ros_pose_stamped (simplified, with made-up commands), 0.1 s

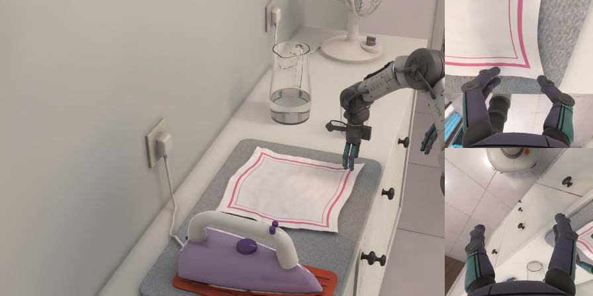R 274 25 934, 0 0 -100, 0 100 0, 83, tips 0 -50 96, 8 49 97, -8 49 97. L 389 191 870, -1 1 -100, 65 -76 -2, 46, tips 0 29 96, 8 -28 97, -8 -28 97. Camera -718 970 1760, 78 -31 -54, -39 -92 -4
right_pose: {position: {x: 0.2743, y: 0.0255, z: 0.9341}, orientation: {x: 0.000, y: 1.000, z: 0.000, w: 0.000}}
right_gripper: {position: 0.0832}
right_thumb: {thumb_x: 0.0000, thumb_y: -0.0498, thumb_z: 0.0961}
right_index: {index_x: 0.0076, index_y: 0.0490, index_z: 0.0969}
right_middle: {middle_x: -0.0076, middle_y: 0.0490, middle_z: 0.0969}
left_pose: {position: {x: 0.3890, y: 0.1907, z: 0.8700}, orientation: {x: -0.939, y: -0.345, z: 0.003, w: 0.009}}
left_gripper: {position: 0.0460}
left_thumb: {thumb_x: 0.0000, thumb_y: 0.0292, thumb_z: 0.0962}
left_index: {index_x: 0.0076, index_y: -0.0281, index_z: 0.0969}
left_middle: {middle_x: -0.0076, middle_y: -0.0281, middle_z: 0.0969}

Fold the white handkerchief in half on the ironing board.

right_pose: {position: {x: 0.2743, y: 0.0255, z: 0.9341}, orientation: {x: 0.000, y: 1.000, z: 0.000, w: 0.001}}
left_pose: {position: {x: 0.3942, y: 0.1913, z: 0.8675}, orientation: {x: -0.941, y: -0.339, z: 0.004, w: 0.009}}
left_thumb: {thumb_x: 0.0000, thumb_y: 0.0292, thumb_z: 0.0963}
left_index: {index_x: 0.0076, index_y: -0.0287, index_z: 0.0969}
left_middle: {middle_x: -0.0076, middle_y: -0.0287, middle_z: 0.0969}
